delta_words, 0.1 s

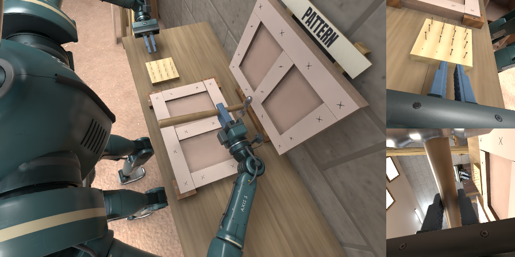R 113 517 319, -38 0 93, 0 100 0, 23. L -153 599 669, 30 48 -83, -94 0 -34, 13. Base. Camera 646, 4 90 43, 100 -5 0

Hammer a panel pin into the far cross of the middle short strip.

R up 1 tipaway 0 close 23 L right 2 down 1 near 5 tipaway 0 B500500500
